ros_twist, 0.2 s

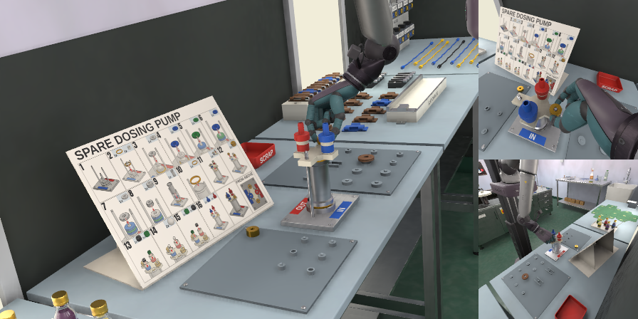R 490 -47 965, 0 47 -88, 100 1 1, 13, tips 14 25 124, 16 62 124, 7 44 64, -10 42 57, -21 40 52. Base. Camera -13 1119 1369, 50 -80 -32, -86 -49 -13

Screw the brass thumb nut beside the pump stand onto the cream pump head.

twist: {linear: {x: -0.005, y: 0.002, z: 0.001}, angular: {x: 0.00, y: 0.05, z: -1.68}}
gripper: {position: 0.000}
thumb: {thumb_x: 0.006, thumb_y: 0.005, thumb_z: -0.001}
index: {index_x: -0.003, index_y: 0.006, index_z: 0.003}
middle: {middle_x: 0.000, middle_y: 0.000, middle_z: 0.000}
ring: {ring_x: 0.000, ring_y: 0.000, ring_z: 0.000}
little: {little_x: -0.002, little_y: 0.005, little_z: -0.004}
cmd_vel: {linear: {x: 0.000, y: 0.000}, angular: {z: 0.00}}
